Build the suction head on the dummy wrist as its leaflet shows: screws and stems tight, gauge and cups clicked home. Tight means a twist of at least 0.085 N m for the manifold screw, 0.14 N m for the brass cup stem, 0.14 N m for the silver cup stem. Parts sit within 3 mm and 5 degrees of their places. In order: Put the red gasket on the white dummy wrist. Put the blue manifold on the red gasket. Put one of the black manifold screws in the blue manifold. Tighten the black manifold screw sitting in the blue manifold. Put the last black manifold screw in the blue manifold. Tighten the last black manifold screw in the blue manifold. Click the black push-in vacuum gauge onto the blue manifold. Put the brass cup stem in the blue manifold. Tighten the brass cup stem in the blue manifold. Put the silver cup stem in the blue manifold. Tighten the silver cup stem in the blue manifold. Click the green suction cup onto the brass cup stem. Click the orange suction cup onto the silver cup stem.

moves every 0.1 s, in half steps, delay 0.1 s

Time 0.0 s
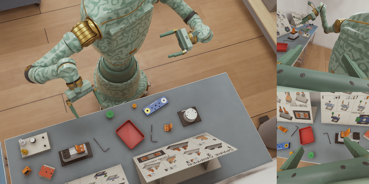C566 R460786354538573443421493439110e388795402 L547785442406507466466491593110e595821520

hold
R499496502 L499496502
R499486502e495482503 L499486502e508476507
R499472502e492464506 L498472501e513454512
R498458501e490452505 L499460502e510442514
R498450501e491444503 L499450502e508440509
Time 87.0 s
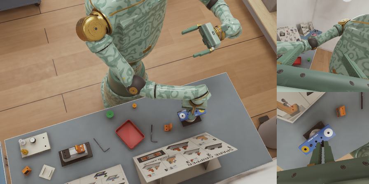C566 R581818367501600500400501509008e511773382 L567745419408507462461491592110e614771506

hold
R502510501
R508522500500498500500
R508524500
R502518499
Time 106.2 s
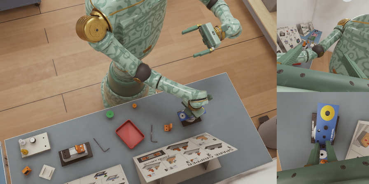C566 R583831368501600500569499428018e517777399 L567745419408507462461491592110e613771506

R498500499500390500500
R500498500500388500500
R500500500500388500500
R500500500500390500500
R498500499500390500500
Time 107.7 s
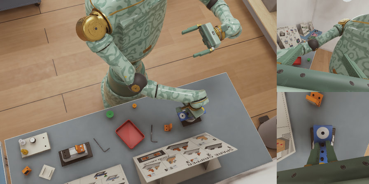C566 R583831367501600500436501577018e512773384 L567745419408507462461491592110e613771506

R500500500500390500500
R500500500498390499500
R498500499498388499500
R498500499500388500500
R500500500500390500500
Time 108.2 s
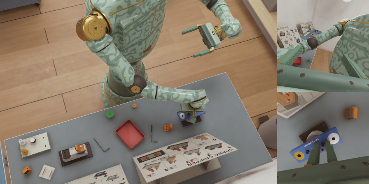C566 R583831367501600499401501485018e512772381 L567745419408507462461491592110e613771506

R501500498500390500500
R501500498500388500500
R498500499500388500500
R498500501500390500500
R498500499500398500482
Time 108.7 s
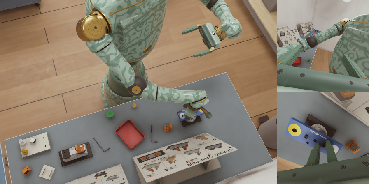C566 R583831367501600500472500404018e511770379 L567745419408507462461491592110e613771506

R500500500500440500500
R501500504500494500500
R501500504500550500500
R501502504500590500500
R501502504501608498500
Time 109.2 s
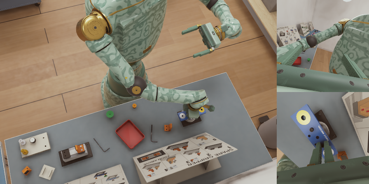C566 R583831367500600499493499400009e512769379 L567745419408507462461491592110e613771506

R501502504501612498500
R501502504502614499500
R501502504502614499500
R501500504501612498500
R501500504500612500500
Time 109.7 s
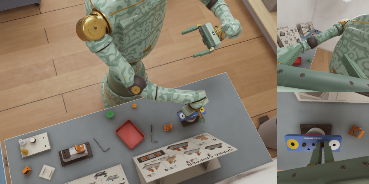C566 R583831367501600500412500453009e512771381 L567745419408507462461491592110e613771506

R501500504502614501500e503504505
R501500504502614499500
R501500504501612498500
R501500504501612498500
R501500504501612498500
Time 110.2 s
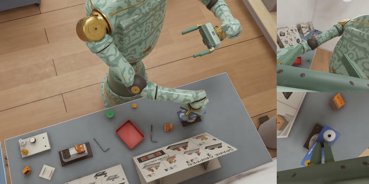C566 R583831367500600499414501552009e512773382 L567745419408507462461491592110e614771506

R501500504502614499500
R503500505502614499500
R503500505502612499500
R503500503501612498500
R503500503501612498500
